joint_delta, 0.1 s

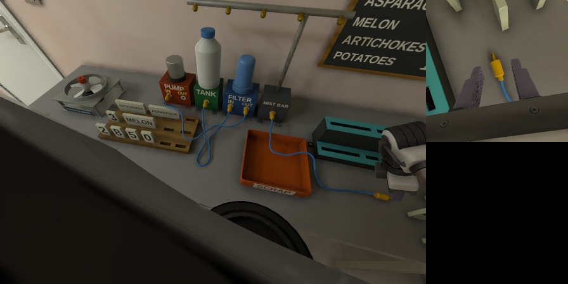R joints 90 92 -91 112 -119 100 108, 628 -374 71, 2 -54 -84, -100 -3 0, 40. Torso joints 636. Base. Camera 235 32 557, 52 26 -81, 44 -90 0

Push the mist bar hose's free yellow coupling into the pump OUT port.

R504495490502489484486500 B500500500
